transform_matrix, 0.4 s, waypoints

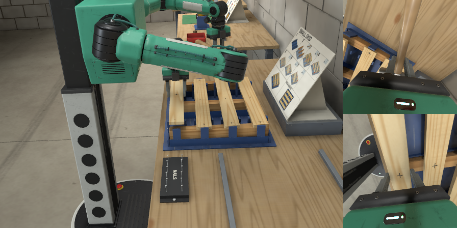R 265 72 115, -1 0 -100, 100 2 -1, 58. L 477 401 196, 0 0 -100, 91 41 1, 24. Base. Camera 320 -1393 749, -5 89 -45, 100 3 -6
right matrix: -0.016 1.000 -0.009 0.265 1.000 0.016 -0.002 0.072 -0.002 -0.009 -1.000 0.115; gripper: 0.058
left matrix: -0.408 0.913 0.004 0.477 0.913 0.408 0.003 0.401 0.001 0.005 -1.000 0.196; gripper: 0.024
base: 0.000 0.000 0.000

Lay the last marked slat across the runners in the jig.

right matrix: -0.015 1.000 -0.009 0.266 1.000 0.015 -0.001 0.072 -0.001 -0.009 -1.000 0.094; gripper: 0.048
left matrix: -0.408 0.913 0.005 0.476 0.913 0.408 0.003 0.401 0.001 0.006 -1.000 0.197; gripper: 0.000
